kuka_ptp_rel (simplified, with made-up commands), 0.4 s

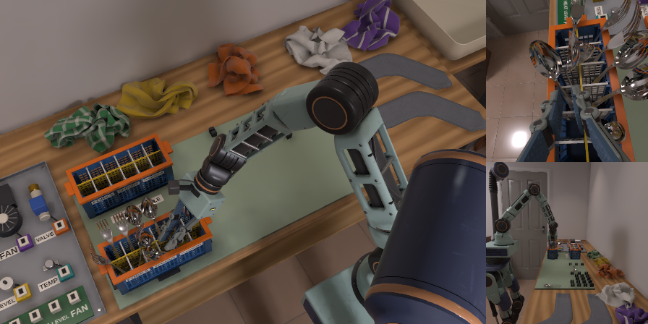R joints -12 34 16 119 64 33 48, 380 358 980, -10 63 -77, 99 16 0, 16. Torso joints 431. Base. Camera -107 456 2134, 44 -27 -86, -49 -87 2

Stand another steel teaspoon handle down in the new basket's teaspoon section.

PTP_REL {A1 2.27, A2 -5.38, A3 -2.86, A4 0.91, A5 -4.98, A6 5.94, A7 3.45}
